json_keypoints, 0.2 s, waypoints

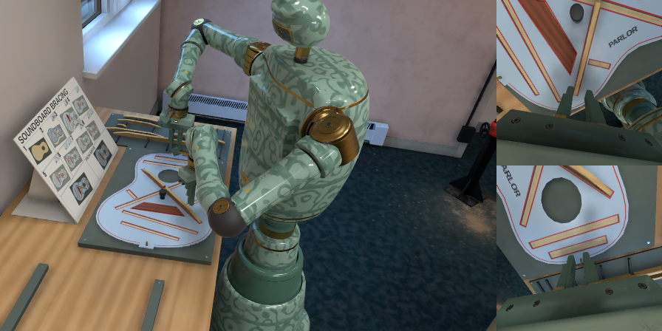R 293 -309 81, 1 0 -100, 89 -45 1, 15. L 301 2 84, 0 0 -100, -93 -37 0, 22. Base. Camera 647 1027 940, -37 -75 -55, -93 34 15
{"right": {"points": [291.5, -308.6, 201.4, 276.8, -300.6, 81.2, 308.4, -316.7, 81.5]}, "left": {"points": [301.2, 1.9, 203.6, 281.4, -6.1, 83.7, 320.7, 9.7, 83.6]}, "base": [0.0, 0.0, 0.000]}

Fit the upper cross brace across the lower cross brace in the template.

{"right": {"points": [284.5, -326.7, 202.8, 268.3, -323.2, 82.6, 302.8, -331.0, 82.9]}, "left": {"points": [301.1, 2.4, 203.4, 281.2, -5.5, 83.5, 320.4, 10.3, 83.4]}, "base": [0.1, -0.1, 0.000]}
